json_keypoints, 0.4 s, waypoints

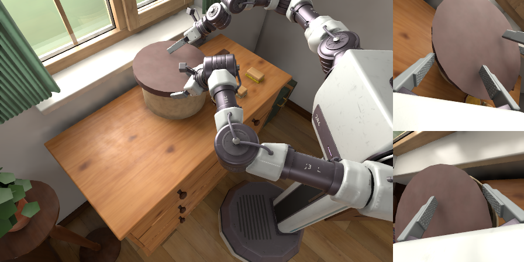R 557 -527 216, 71 -14 -69, -42 -87 -26, 104. L 532 -301 212, 53 -48 -70, -49 -85 21, 104. Camera 525 325 847, -6 -54 -84, -100 2 6
{"right": {"points": [471.9, -509.6, 299.0, 583.0, -472.8, 231.6, 530.4, -580.5, 200.0]}, "left": {"points": [468.9, -243.2, 295.9, 502.0, -353.1, 224.8, 562.3, -248.0, 198.4]}}

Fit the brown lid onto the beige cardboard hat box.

{"right": {"points": [457.0, -527.8, 291.7, 568.1, -489.0, 225.4, 516.6, -596.7, 191.9]}, "left": {"points": [452.7, -266.1, 287.7, 483.4, -377.7, 218.1, 545.6, -274.3, 190.0]}}
